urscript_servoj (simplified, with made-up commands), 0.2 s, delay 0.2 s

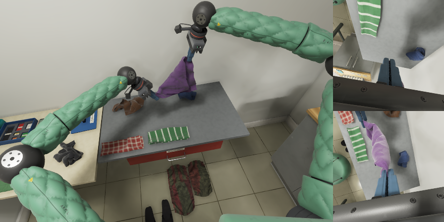R joints 131 35 -107 88 -60 83 -32, 821 -130 1186, 20 18 -96, 97 -15 17, 2. L joints 115 38 -107 93 -44 64 128, 813 60 994, -7 -57 -82, 99 -12 0, 2. Torso joints 456. Base. Camera 145 148 1645, 64 -13 -75, -28 -96 -7
right: servoj([2.2826, 0.6128, -1.8749, 1.5363, -1.0516, 1.4466, -0.5557])
right: rq_move(249)
left: servoj([1.9986, 0.6682, -1.8687, 1.6315, -0.7756, 1.1123, 2.2305])
left: rq_move(251)
set_torso([0.456])
set_base([0.000, 0.000, 0.0000])

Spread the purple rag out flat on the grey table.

right: servoj([2.2825, 0.6126, -1.8747, 1.5356, -1.0504, 1.4475, -0.5559])
right: rq_move(255)
left: servoj([1.9849, 0.6863, -1.8549, 1.6464, -0.7928, 1.0981, 2.1718])
left: rq_move(166)
